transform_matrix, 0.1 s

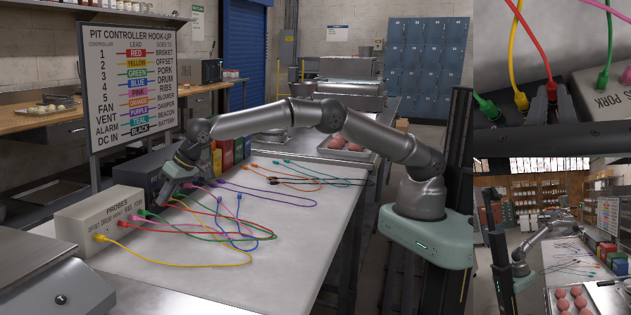R 835 -163 55, 45 -21 -87, 71 68 20, 12. Camera 1083 930 478, -38 -89 -26, -92 39 1
matrix: -0.549 0.707 0.446 0.835 0.703 0.679 -0.211 -0.163 -0.452 0.198 -0.870 0.055; gripper: 0.012

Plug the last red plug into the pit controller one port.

matrix: -0.546 0.705 0.453 0.839 0.701 0.681 -0.214 -0.168 -0.459 0.201 -0.866 0.055; gripper: 0.000
